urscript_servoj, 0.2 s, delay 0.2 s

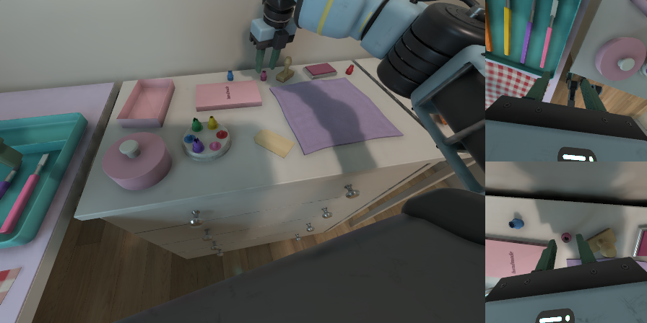R joints 131 25 -84 49 86 -89 15, 730 -259 865, 18 4 -98, 16 -99 -1, 38. L joints 145 54 -82 113 -70 107 -117, 453 260 957, 1 0 -100, 0 -100 0, 60. Torso joints 253. Base. Head -18 55. Camera 228 -22 1142, 55 -18 -82, -31 -95 0
servoj([2.2940, 0.4297, -1.4616, 0.8498, 1.4973, -1.5518, 0.2590]) # right
rq_move(166) # right
servoj([2.5394, 0.9490, -1.4238, 1.9775, -1.2219, 1.8682, -2.0427]) # left
rq_move(116) # left
set_torso([0.253])
set_base([0.000, 0.000, 0.0000])
set_head([-0.3139, 0.9598])

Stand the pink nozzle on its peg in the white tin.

servoj([2.2771, 0.4267, -1.4625, 0.8472, 1.4883, -1.5384, 0.2537]) # right
